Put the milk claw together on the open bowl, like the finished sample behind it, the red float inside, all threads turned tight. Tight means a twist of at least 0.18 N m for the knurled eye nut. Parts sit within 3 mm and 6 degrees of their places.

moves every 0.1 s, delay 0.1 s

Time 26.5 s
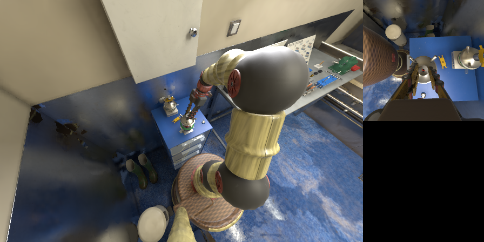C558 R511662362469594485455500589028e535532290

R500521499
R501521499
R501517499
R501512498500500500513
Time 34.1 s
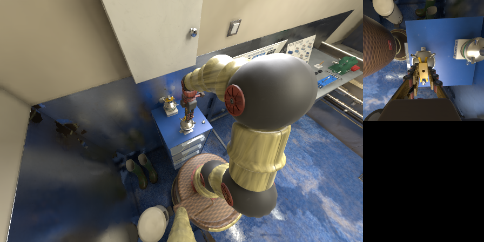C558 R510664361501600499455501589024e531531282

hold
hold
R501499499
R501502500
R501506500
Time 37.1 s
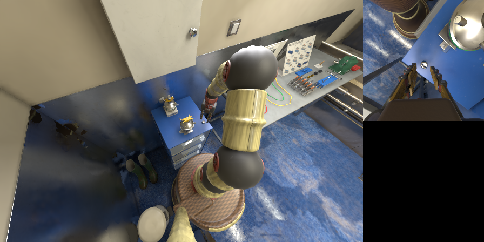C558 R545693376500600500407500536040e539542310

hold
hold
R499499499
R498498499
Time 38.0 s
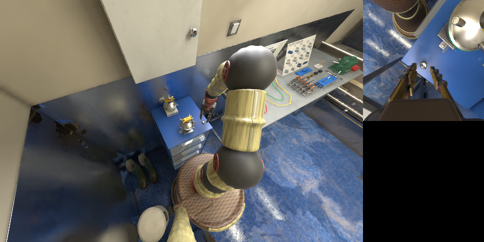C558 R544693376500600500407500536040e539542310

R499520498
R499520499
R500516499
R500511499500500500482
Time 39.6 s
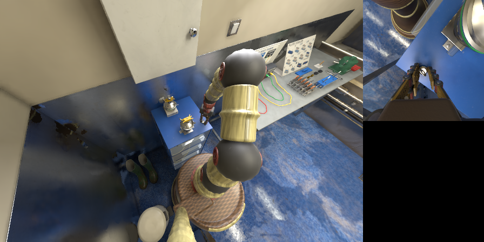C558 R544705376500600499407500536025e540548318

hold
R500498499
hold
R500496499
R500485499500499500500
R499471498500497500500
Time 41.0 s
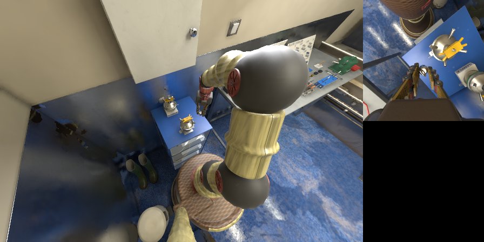C558 R530665371501600501401501512025e534531287

R454487478499493501500
R463496483
R479502491
R493504497
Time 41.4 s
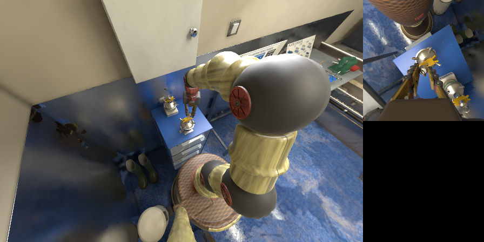C558 R512658363501600500400501503025e533529279

R501504499
R502502499
R501500499
hold
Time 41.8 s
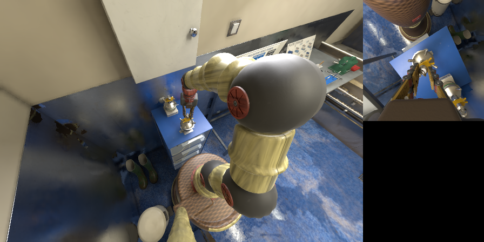C558 R510660361500600500400500503025e532530279

hold
hold
hold
R502499499
hold
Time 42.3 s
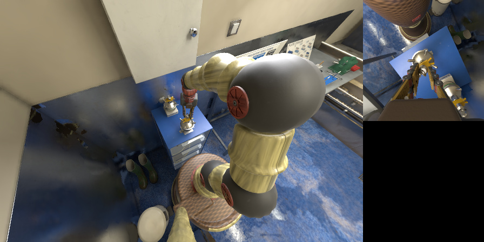C558 R510661362500600500400500503025e532530280

hold
R501498500
hold
R501499500
R501501499
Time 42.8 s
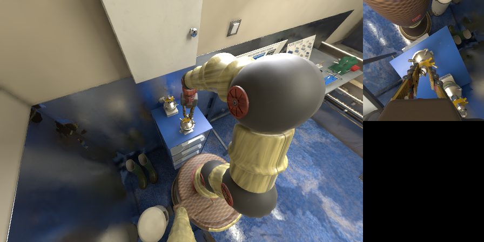C558 R510661362500600500400500503025e532530280

R501504499
R501505499
R501505499
R501504500
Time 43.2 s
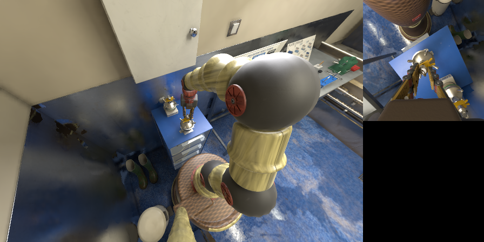C558 R510663362500600500400500503025e532530281

R501504499
R501503499
hold
hold
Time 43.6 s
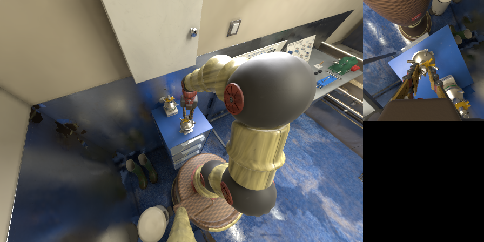C558 R510664362500600500400500503025e531530282

R501500500500512500500
R501500500500527500500
R501500500500543500500
R501500500500554500500
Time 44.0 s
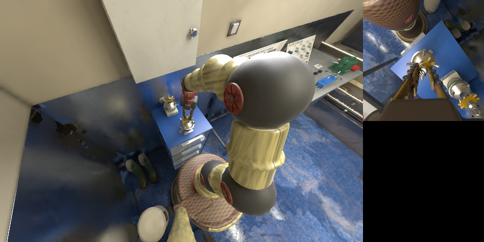C558 R510664362500600500404500528025e531530283

R501500499500559500500
R501500499500561500500
R501500499500562500500
R501500499500561500500
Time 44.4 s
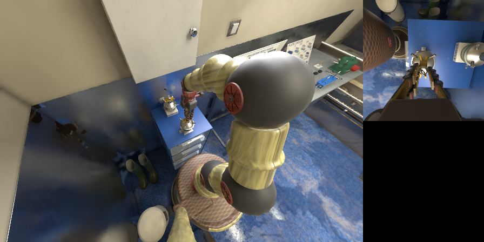C558 R510664362500600500458501591025e531530283

R501500499501561500500
R501500499501561500500
R500500499500562501500
R500500500500561501500
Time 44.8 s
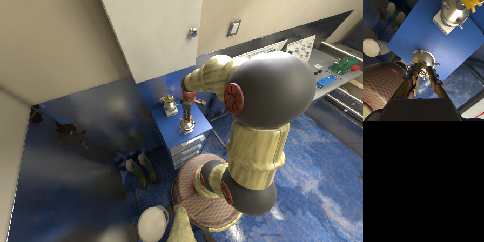C558 R510664362501600500543500590025e531530282

R500500500500561501500
R500500500500561501500
R500500500500561501500
R500499500500561500500
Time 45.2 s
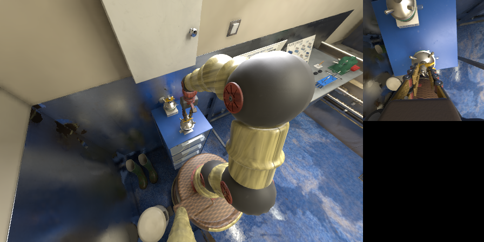C558 R510665362500600500597500523025e531530283

R500499500501561500500
R500499500501561500500
R500499500501561501500
R500499500501561501500
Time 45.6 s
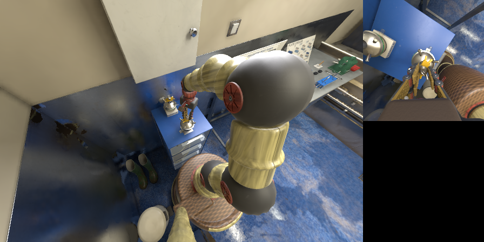C558 R510665362501600499580499440025e531530283

R500499500501561501500
R500499501501561501500
R500499501501561500500
R501499501501561500500
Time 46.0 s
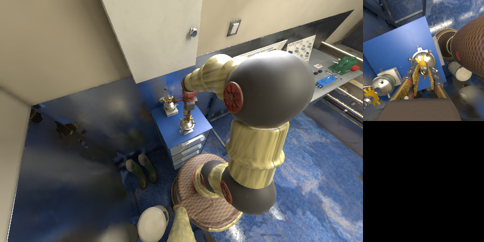C558 R510665362500600499504499400025e531530283

R501499501501561500500
R501499501501559500510
R501499501501549500508
R501499500501534500500
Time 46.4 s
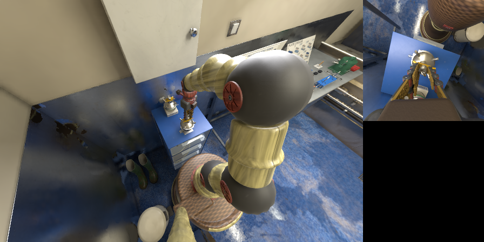C558 R510665362501600499427500432025e531530283

R501499500501508500500
R501499499501481500500
R501498499500459500500
R501498499500446500500
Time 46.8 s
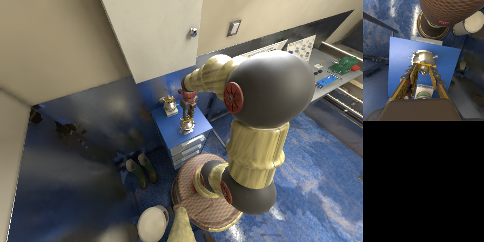C558 R510665362500600500428500431033e531530282

R501498500500440500500
R501499499500439500500
R501499499500439500500
R501499499500439500500
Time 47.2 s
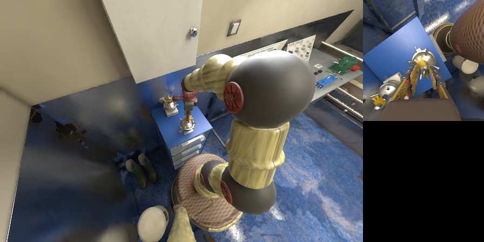C558 R510665362501600500506500400033e531530282

R501498499500439500500
R501498499500439500500
R501498500500439500500
R501499500500439500500
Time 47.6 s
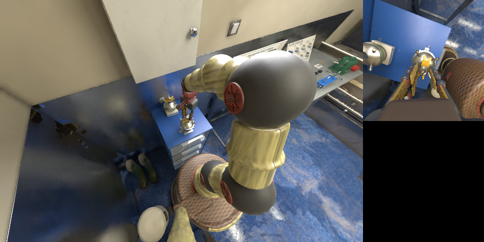C558 R510665362500600500582500442033e531530282

R501499499500439500500
R501499499500439500500
R501499499500439499500
R501499499500439499500
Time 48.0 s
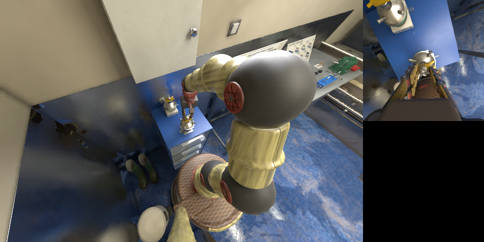C558 R510665362500600500596500527033e531530282

R501498499500439500500
R501498499500439500500
R501499499500439500500
R501499500500439500500
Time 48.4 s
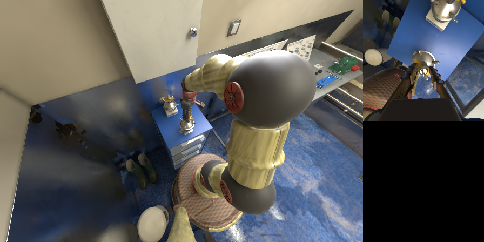C558 R510665362500600500539500592033e531530282

R501499500500439500500
R501498499500439500500
R501498499500439500500
R501498499500439500500
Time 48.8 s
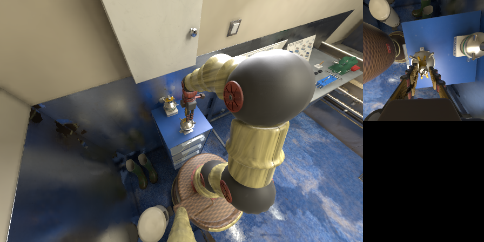C558 R510665362500600500453500588033e531530283

R501499499500439500500
R501499499500441500488
R501499499501451500500
R501499499501464500500
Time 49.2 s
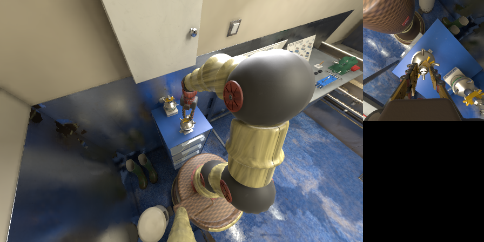C558 R510665362500600499402500522033e531530283

R501499499500480500500
hold
hold
hold
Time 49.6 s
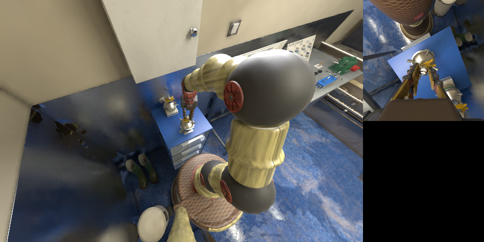C558 R510665362500600500400500497025e531530283

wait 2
R501498500500513500500
R501498500500527500500
R501498500500543500500
R501498500501554500500
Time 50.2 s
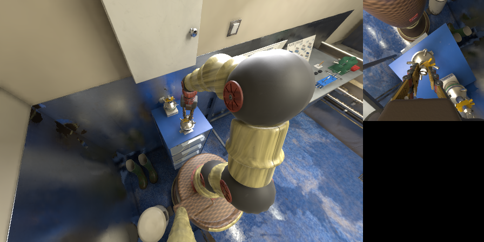C558 R510665362500600499401500516025e531530283

R501498500501560500500
R501498500500561500500
R501498500500561501500
R501498500500561501500
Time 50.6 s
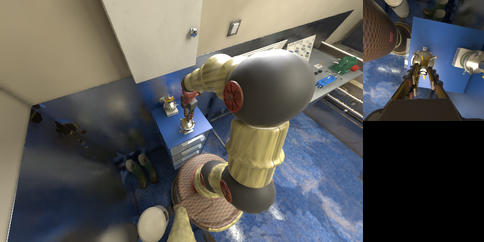C558 R510665362501600500445501584025e531530283

R501498500500561500500
R501498499500561500500
R501498499501561500500
R501498499501562500500
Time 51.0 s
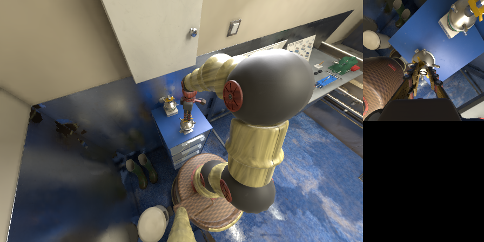C558 R510665362500600499530500595025e531530283

R500498500500562500500
R500499500500561501500
R500499500501561501500
R500499500501561501500
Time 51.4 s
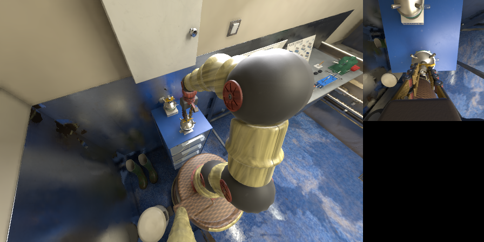C558 R510665362501600499593500536025e531530283

R500499500500561501500
R500499500500561501500
R500499500501561500500
R500499500501562500500
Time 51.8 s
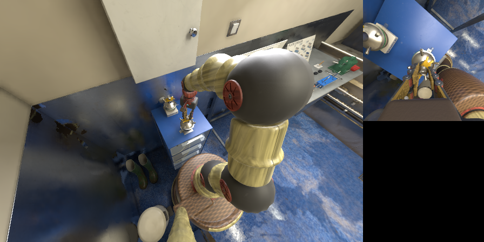C558 R510665362500600499586499450025e531530284

R500499500501562501500
R500499500501561501500
R500499500501561500500
R500499500501561500500
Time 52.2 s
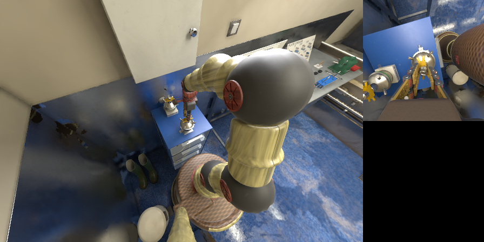C558 R510665362500600499515499401025e531530283

R501499501501561501500
R501499501501559501510
R501498501501549500508
R501498501500534500500
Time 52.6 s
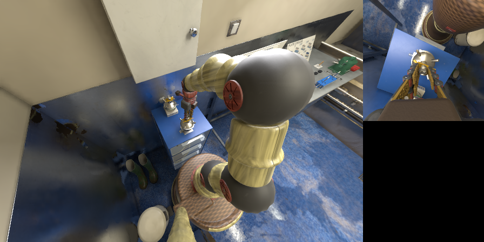C558 R510665362500600500433500426025e531530284

R501498501500507500500
R501499500501481500500
R501499498501459500500
R501499498500446500500
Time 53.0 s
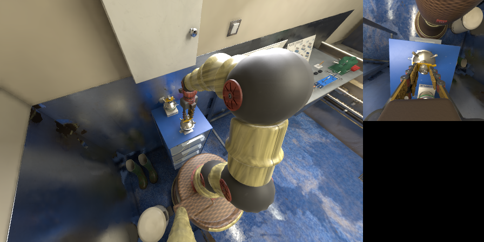C558 R510665362500600500422500437033e531530283

R501498499500440500500
R501499499500439500500
R501499499500439500500
R501499499500439500500
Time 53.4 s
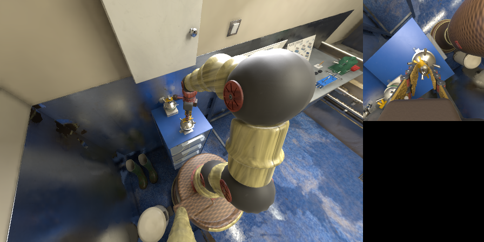C558 R510665362500600500494500400033e531530283

R501498499500439500500
R501498499500439500500
R501499499500439500500
R501499499500439500500
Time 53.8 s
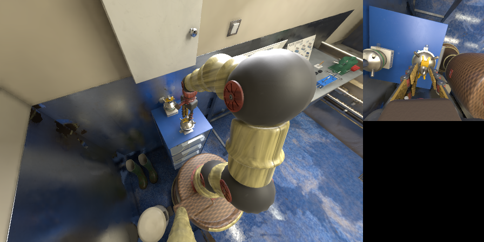C558 R510665362500600500574500433033e531530283

R501499500500439500500
R501498500500439500500
R501498499500439499500
R501499499500439499500
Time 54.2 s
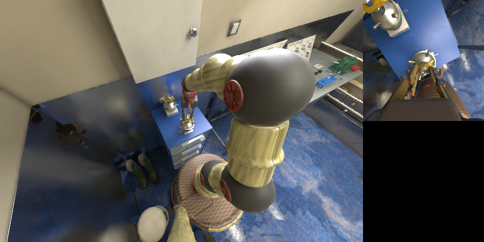C558 R510665362500600500599500516033e531530283

R501499499500439500500
R501499500500439500500
R501499499500439500500
R501499499500439500500
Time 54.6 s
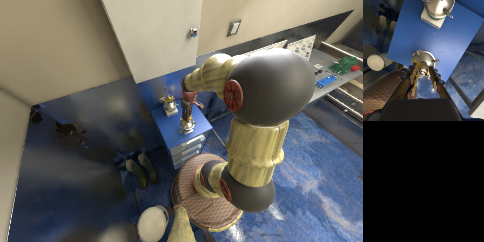C558 R510665362500600500550500587033e531530283

R501498499500439500500
R501498499500439500500
R501498499500439500500
R501499500500439500500
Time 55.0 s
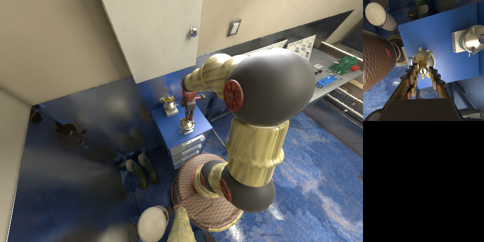C558 R510665362500600500464500593033e531530283

R501499500500439500500
R501499499500441500488
R501498499500451500500
R501498499500464500500
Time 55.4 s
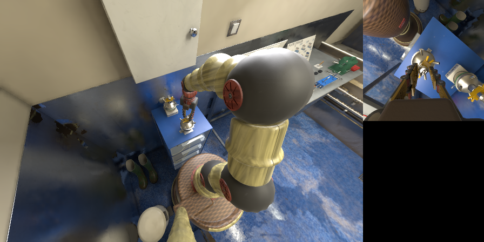C558 R510665362500600500405501531033e531530283

R501498499500480500500
hold
hold
hold
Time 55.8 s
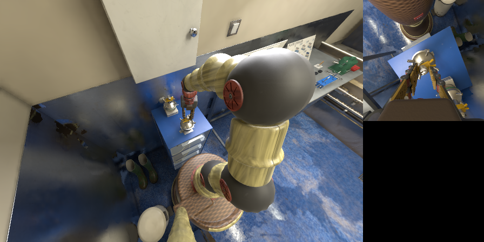C558 R510665362501600500400501497033e531530283

hold
hold
hold
hold
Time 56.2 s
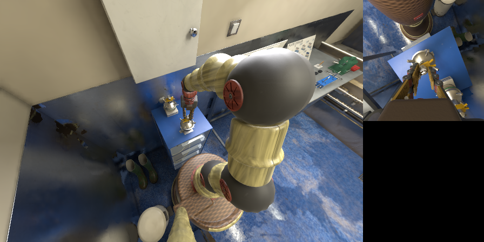C558 R510665362501600500400501498025e531530283

R501499500500512500500
R501499500500527501500
R501499499501543501500
R501499499501554500500
